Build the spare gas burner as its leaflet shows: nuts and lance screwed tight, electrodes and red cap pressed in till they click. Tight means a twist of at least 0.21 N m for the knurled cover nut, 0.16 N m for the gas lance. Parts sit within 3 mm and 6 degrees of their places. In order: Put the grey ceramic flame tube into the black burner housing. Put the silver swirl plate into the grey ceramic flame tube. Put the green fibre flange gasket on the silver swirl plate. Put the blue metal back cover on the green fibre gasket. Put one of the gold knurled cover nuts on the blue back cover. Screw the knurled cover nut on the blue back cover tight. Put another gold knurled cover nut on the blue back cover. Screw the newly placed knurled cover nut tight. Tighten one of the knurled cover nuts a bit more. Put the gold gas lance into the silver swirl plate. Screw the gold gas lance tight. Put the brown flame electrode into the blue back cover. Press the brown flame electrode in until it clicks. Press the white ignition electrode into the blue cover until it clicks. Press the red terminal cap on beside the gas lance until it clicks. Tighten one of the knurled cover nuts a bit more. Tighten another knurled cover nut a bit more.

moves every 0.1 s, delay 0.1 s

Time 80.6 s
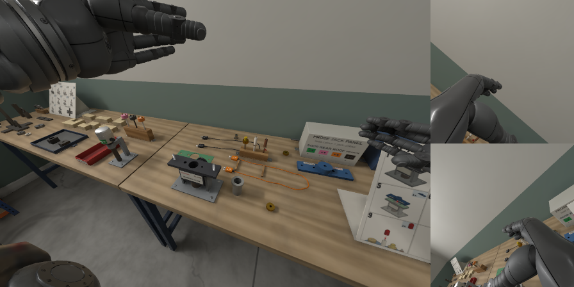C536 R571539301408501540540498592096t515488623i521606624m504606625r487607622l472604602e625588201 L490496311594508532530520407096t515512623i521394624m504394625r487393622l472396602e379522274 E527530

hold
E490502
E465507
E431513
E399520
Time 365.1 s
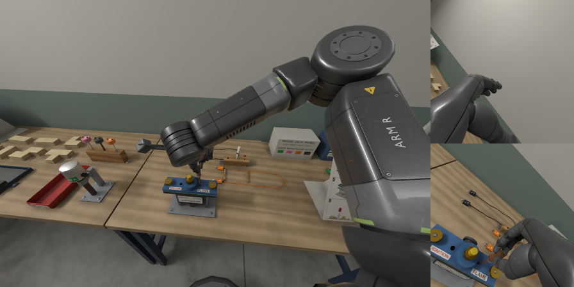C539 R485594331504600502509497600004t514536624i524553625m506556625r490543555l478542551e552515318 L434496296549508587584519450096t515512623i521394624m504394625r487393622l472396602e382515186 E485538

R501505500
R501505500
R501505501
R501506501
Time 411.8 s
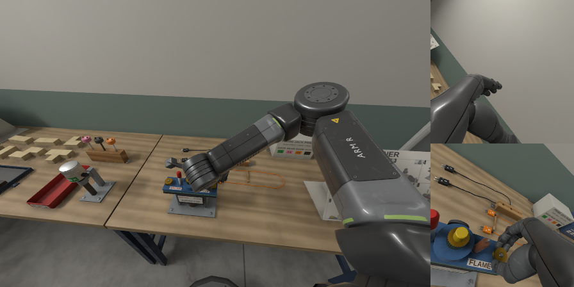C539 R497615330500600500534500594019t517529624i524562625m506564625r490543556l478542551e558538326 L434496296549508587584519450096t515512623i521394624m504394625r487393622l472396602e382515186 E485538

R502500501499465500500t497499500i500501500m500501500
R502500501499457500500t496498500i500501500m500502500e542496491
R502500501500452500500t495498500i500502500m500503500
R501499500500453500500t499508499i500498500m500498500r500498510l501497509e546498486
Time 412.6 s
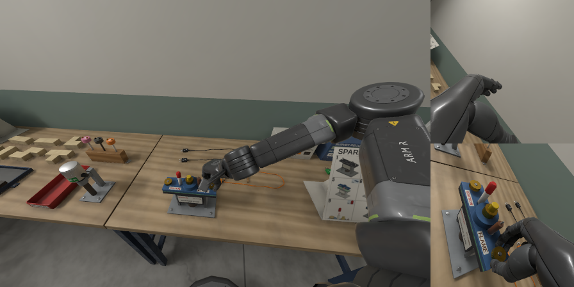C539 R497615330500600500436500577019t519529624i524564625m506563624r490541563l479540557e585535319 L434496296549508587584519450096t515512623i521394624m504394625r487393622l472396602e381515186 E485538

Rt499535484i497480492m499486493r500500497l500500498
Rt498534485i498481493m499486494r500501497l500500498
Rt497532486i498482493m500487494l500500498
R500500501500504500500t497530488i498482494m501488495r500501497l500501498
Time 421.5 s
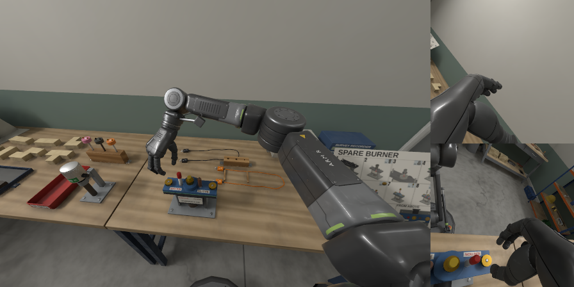C539 R458595333500600500443500418035t515522625i524572625m507572626r490540566l479539560e542552328 L434497296549508587584519450096t515512623i521394624m504394625r487393622l472396602e382516186 E485538

R495512500500481500500
R496514500500481500500
R496516500501480500500
R497518500501481500500
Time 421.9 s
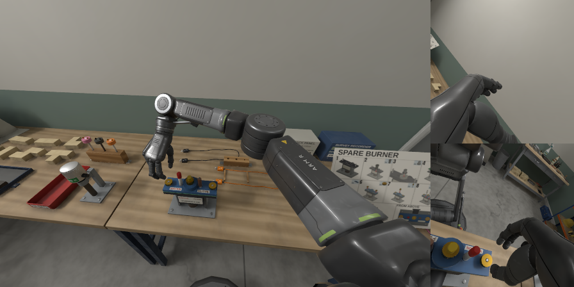C539 R456602334500600500471500404035t515522625i524572625m507572626r490540566l479539560e527556324 L434497296549508587584519450096t515512623i521394624m504394625r487393622l472396602e382515186 E485538

R499519500500481500500
R501517500500484500500
R501513500500489500500
R501508501501494500500
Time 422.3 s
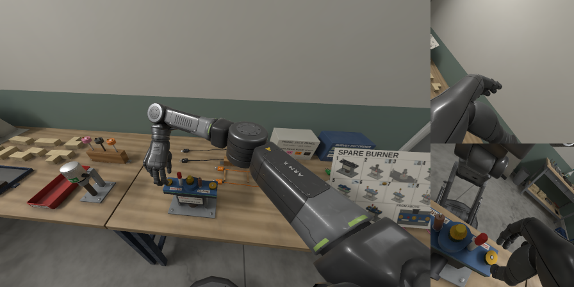C539 R455608334500600499492499400035t515522625i524572625m507572626r490540566l479539560e520559321 L434497296549508587584519450096t515512623i521394624m504394625r487393622l472396602e382515186 E485538

R501503500
hold
R501499500500500500500
R501499500
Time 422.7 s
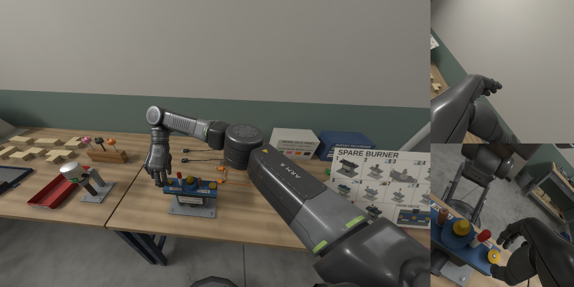C539 R455610334500600500496500400035t515522625i524572625m507572626r490540566l479539560e518560320 L434497296549508587584519450096t515512623i521394624m504394625r487393622l472396602e382515186 E485538

hold
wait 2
R502499499
hold
hold
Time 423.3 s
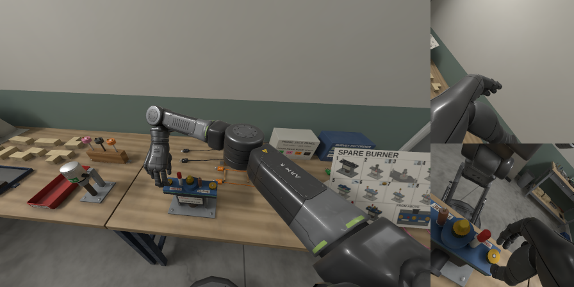C539 R455610334500600500496500400035t515522625i524572625m507572626r490540566l479539560e518560320 L434497296549508587584519450096t515512623i521394624m504394625r487393622l472396602e382515186 E485538

hold
R501505500
R501510500e498502500
R501513500
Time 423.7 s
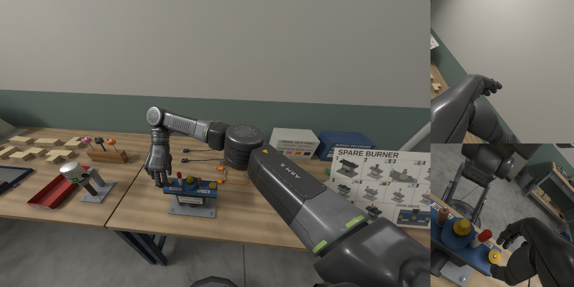C539 R455612333500600500496500400035t515522625i524572625m507572626r490540566l479539560e518560320 L434497296549508587584519450096t515512623i521394624m504394625r487393622l472396602e382515186 E485538

R501512500
hold
R501502500
hold
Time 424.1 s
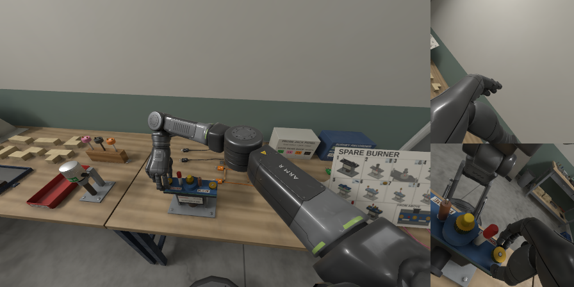C540 R455615333500600500496500400035t515522625i524572625m507572626r490540566l479539560e518562320 L434496296549508587584519450096t515512623i521394624m504394625r487393622l472396602e382515185 E485538

hold
Rt500504500i500497500m500496500
Rt500509500i500491500m500491500
Rt501504499i500498500m500498499
Rt501516496i499493498m499493497r500500498l500501498
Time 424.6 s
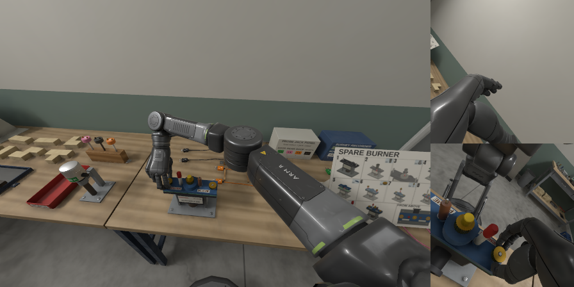C540 R455615333500600500496500400024t515527625i524566626m507566626r490540566l479539560e518562320 L434496296549508587584519450096t515512623i521394624m504394625r487393622l472396602e382515185 E485538

Rt500503499i500498499m500498499r500500499l500501500
Rt501516496i499491498m500491498r500500498l500500499
Rt503528490i498485496m500486495r500500497l500500497
Rt504535485i497482494m499483493l501500497
R501499499500503500500r500500497
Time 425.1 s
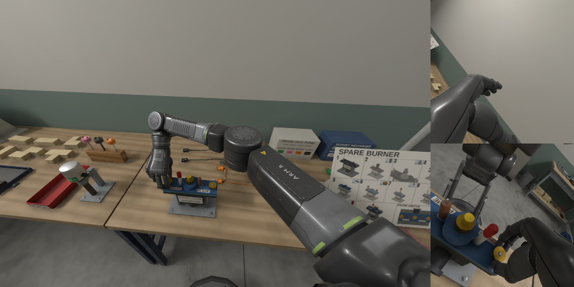C540 R455615333500600500496500400020t515529624i524564625m507564625r490540563l479539557e518562320 L434496296549508587584519450096t515512623i521394624m504394625r487393622l472396602e382515185 E485538

R501499499499507500500t504535484i498483494m499484493r500500497l501501498
R501499499499512500500l500500498
R501499499500517500500r500500497l500500498
R501499499500518501500t506533485r500501497l500500498
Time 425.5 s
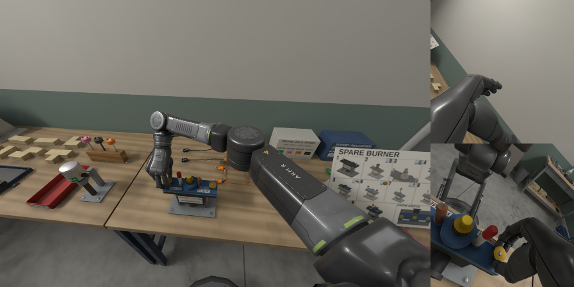C540 R455615333500600499486499401019t514530624i525564625m506564625r490540560l479540555e521562321 L434496296549508587584519450096t515512623i521394624m504394625r487393622l472396602e382515185 E485538

R501499499500515501500t507532487i497485495m499484493l500501498
R500499499500510500500t508530488i497486496m499485494l500501498
R500499499500505500500t509529489i497487496m499486494r499501499
Rt509527489i497488496r499501499l500501499
